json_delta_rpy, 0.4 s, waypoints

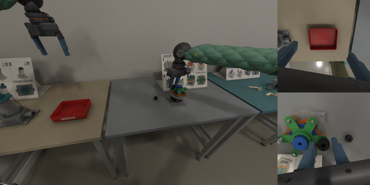R 701 -108 135, 0 0 -100, -58 82 0, 35. L 555 523 342, 0 1 -100, 11 -99 -1, 110. Base. Camera 147 19 451, 80 15 -58, 19 -98 0

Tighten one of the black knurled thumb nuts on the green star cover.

{"right": {"position": {"x": 0.3, "y": 0.5, "z": -0.3}, "grip": 0.00}, "left": {"position": {"x": -0.1, "y": -0.3, "z": 0.3}, "rotation": {"roll": -0.3, "pitch": 0.0, "yaw": -0.4}}, "base": {"forward": 0.0, "left": 0.1, "turn_left": 0.0}}
